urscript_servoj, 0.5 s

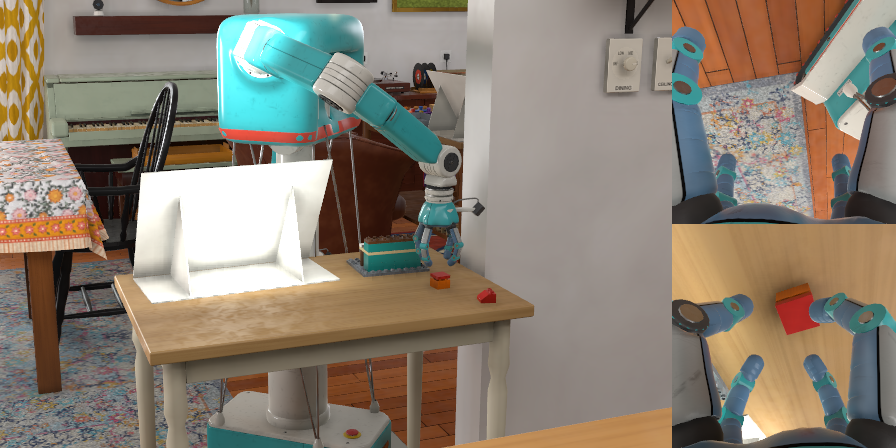R joints 69 50 -100 89 -99 55 -15, 450 -270 802, 0 -1 -100, -31 -95 1, 57, tips 0 -38 123, 33 0 123, 0 32 123, -33 0 123. L joints -38 7 1 46 65 -13 96, -131 349 475, 7 -3 -100, 97 -22 8, 126, tips 0 73 123, 73 0 123, 0 -73 123, -73 0 123. Torso joints 514. Base. Camera 941 -2166 1339, -35 91 -23, 93 36 0
servoj([1.2084, 0.8702, -1.7373, 1.5568, -1.7308, 0.9609, -0.2632]) # right
rq_move(140) # right
set_thumb([0.000, -0.038, 0.123]) # right
set_index([0.033, 0.000, 0.123]) # right
set_middle([0.000, 0.032, 0.123]) # right
set_ring([-0.033, 0.000, 0.123]) # right
servoj([-0.6625, 0.1173, 0.0238, 0.8083, 1.1376, -0.2309, 1.6718]) # left
rq_move(0) # left
set_thumb([0.000, 0.073, 0.123]) # left
set_index([0.073, 0.000, 0.123]) # left
set_middle([0.000, -0.073, 0.123]) # left
set_ring([-0.073, 0.000, 0.123]) # left
set_torso([0.514])
set_base([0.000, 0.000, 0.0000])

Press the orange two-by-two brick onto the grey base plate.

servoj([1.2118, 0.8681, -1.7445, 1.5712, -1.7323, 0.9540, -0.4143]) # right
rq_move(138) # right
set_thumb([0.000, -0.036, 0.123]) # right
set_index([0.036, 0.000, 0.123]) # right
set_middle([0.000, 0.036, 0.123]) # right
set_ring([-0.036, 0.000, 0.123]) # right
set_base([0.000, 0.000, 0.0002])
